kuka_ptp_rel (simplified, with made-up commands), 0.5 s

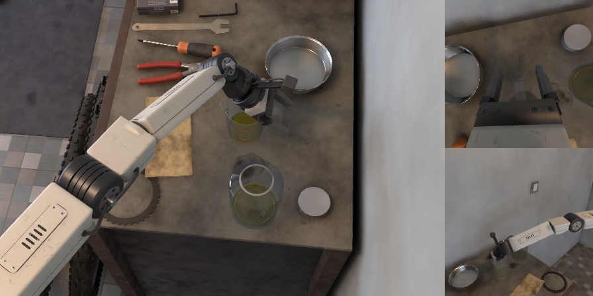R joints -16 85 25 -48 58 -94, 824 82 88, 47 -52 -71, -74 -67 0, 56. Camera 356 -328 1136, 27 37 -89, 78 -63 -2

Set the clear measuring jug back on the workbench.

PTP_REL {A1 -1.87, A2 -8.35, A3 11.98, A4 -1.82, A5 -1.08, A6 4.63}
GRIP(68.0)
